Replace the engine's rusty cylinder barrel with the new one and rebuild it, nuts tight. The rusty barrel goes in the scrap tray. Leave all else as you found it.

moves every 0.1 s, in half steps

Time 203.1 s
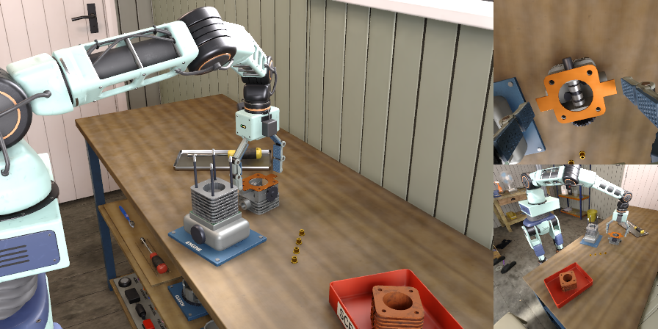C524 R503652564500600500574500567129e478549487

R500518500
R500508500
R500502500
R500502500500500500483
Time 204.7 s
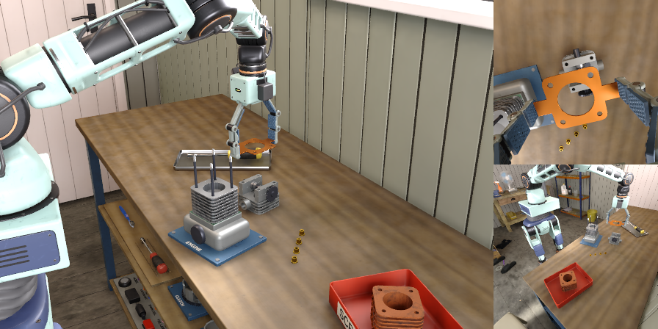C524 R501625560501600500574499567115e478532480

R481410473
R474430461
R462452444
R454474430e499444429
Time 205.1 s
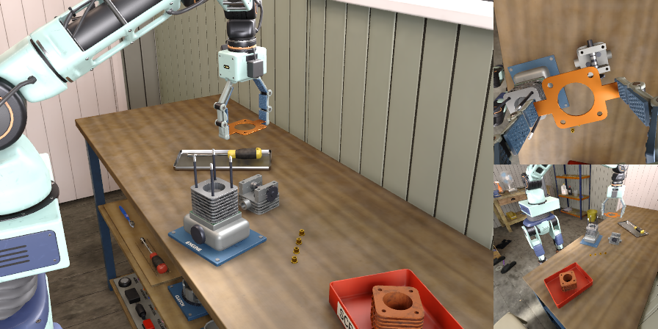C524 R494612550501600500574499567115e477518470

R446488420e497448425
R445498413499502501500e490448427
R444504415
R448508424
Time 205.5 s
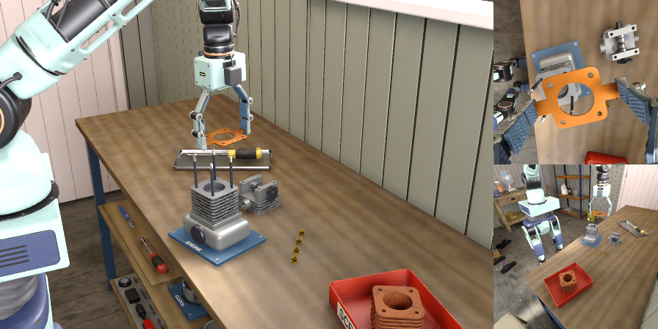C524 R482611532501600500575499567115e474506454

R461514440
R472518457
R486518478
R496514493
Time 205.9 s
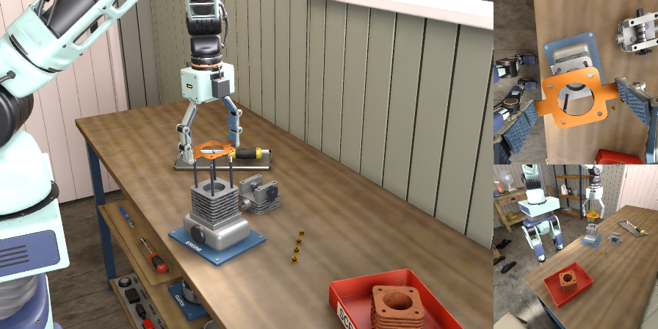C524 R477615524501600500575500567115e472501448

R499508501
hold
R500500500
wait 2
R500502500
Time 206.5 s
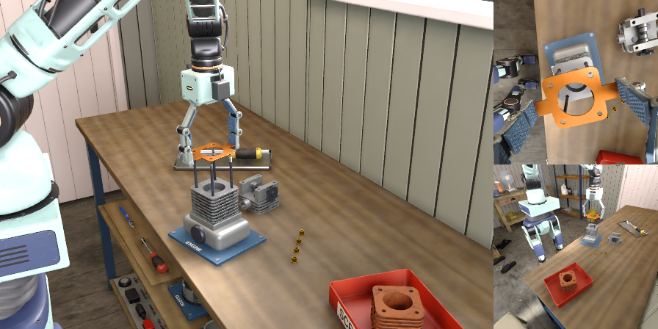C524 R477616524500600500575500567115e473502449

R500504500
R500506500
R500510500
R500512500
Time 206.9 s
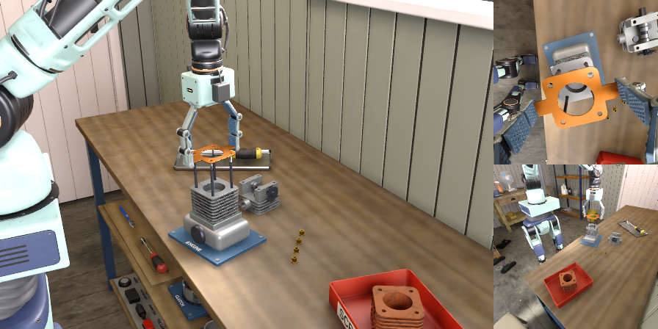C524 R477617524500600500575500566115e473502449

R500512500
R500510500
R500506500
R500502500
